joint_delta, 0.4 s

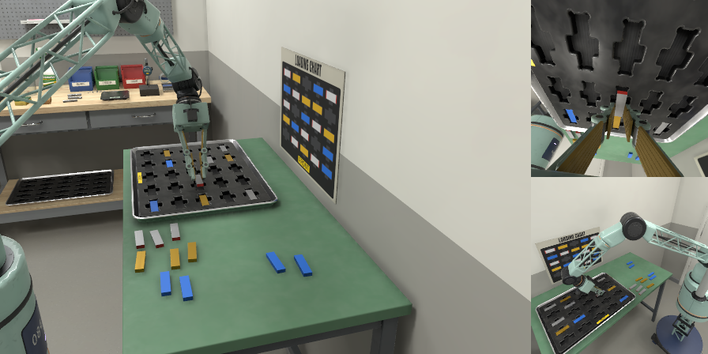R joints -57 62 70 -19 80 -24, 556 621 61, 0 -58 -81, 100 0 0, 21. Torso joints 227. Base. Camera 380 -812 651, 26 88 -39, 96 -28 0

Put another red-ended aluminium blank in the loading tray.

R500500504500492501489 B500500500
